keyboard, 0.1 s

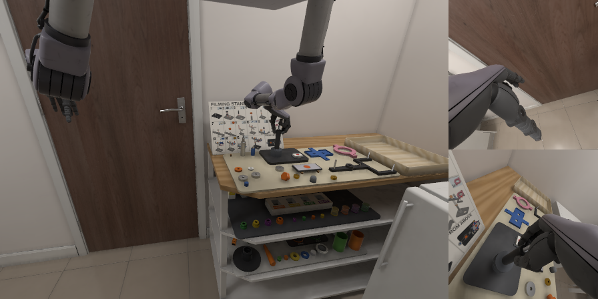R 277 315 1002, 0 100 0, 100 0 6, 21, tips 15 27 125, 22 62 125, 5 63 125, -12 43 56, -28 40 51. L -599 198 806, 0 100 0, 44 0 -90, 96, tips 15 12 123, 26 -105 124, 5 -106 125, -16 -106 122, -40 -102 103. Base. Camera 471, 0 38 92, 100 -1 0

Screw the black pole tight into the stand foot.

R> q11 thumb 0 -2 0 index 0 2 0 middle 0 2 0
